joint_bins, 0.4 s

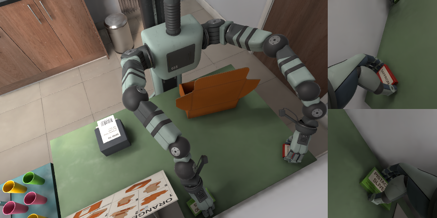R joints 115 16 43 55 36 -18 -47, 707 -191 12, 1 -1 -100, 98 18 1, 52, tips 12 6 104, 17 70 106, 3 70 105, -11 70 102. L joints 109 25 58 49 40 -34 -87, 684 206 13, 1 0 -100, -75 66 -1, 54, tips 13 -5 104, 18 -72 105, 3 -72 106, -11 -71 102. Torso joints 517. Base. Camera 749 -293 821, -50 14 -86, 40 91 -9

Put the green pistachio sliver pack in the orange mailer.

128 128 128 128 128 128 128 110 129 144 126 128 120 127 128 125 127 128 127 128 128 128 128 128 128 128 128 119 129 113 126 127 135 127 128 130 127 129 127 128 128 128 128 128
